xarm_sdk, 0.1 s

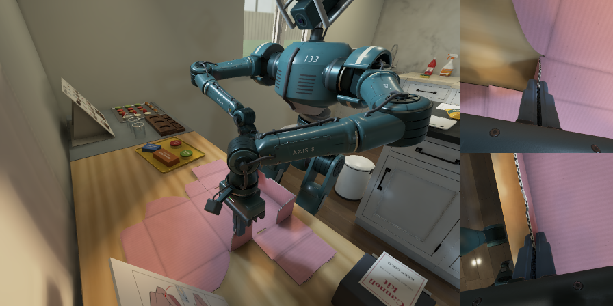R 347 85 51, 2 44 -90, 100 0 2, 3. L 555 252 70, 0 0 -100, 0 -100 0, 2. Base. Camera 781 526 481, -51 -71 -49, -82 57 1
right.set_servo_cartesian([347.3, 85.1, 51.5, 178.9, -26.0, 90.2])
right.set_gripper_position(20)
left.set_servo_cartesian([554.8, 251.6, 69.5, 179.8, 0.0, -0.2])
left.set_gripper_position(14)
base.move(0.0, 0.0, 0.0)

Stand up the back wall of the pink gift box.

right.set_servo_cartesian([346.7, 85.3, 47.9, 179.6, -25.6, 90.0])
right.set_gripper_position(0)
left.set_servo_cartesian([539.7, 253.1, 74.5, 180.1, -5.2, -0.2])
left.set_gripper_position(30)
base.move(0.1, 0.0, 0.0)
